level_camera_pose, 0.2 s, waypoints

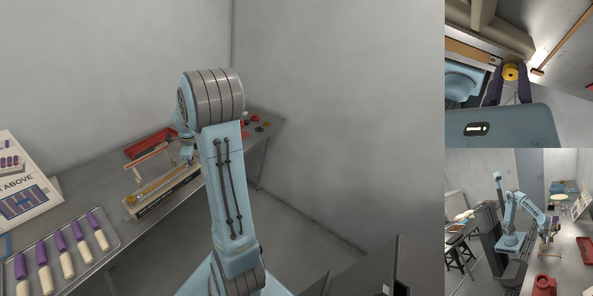R -136 469 526, 0 100 0, 4 0 100, 25. Base. Camera 550, 0 62 78, 100 0 0
R466617382500600500504500600025 B500500500

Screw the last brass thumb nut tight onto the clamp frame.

R467617381500600500548500588000
